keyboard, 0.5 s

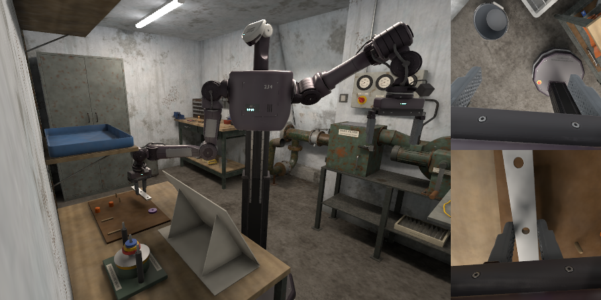R -445 525 1136, -5 100 5, -71 0 -70, 28. L 488 144 672, 0 100 0, -99 0 12, 110. Base. Camera 1410, 0 25 97, 100 0 0

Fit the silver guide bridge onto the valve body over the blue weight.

R> d53 r95 s86 i10 q23 j15 x28 L> d1
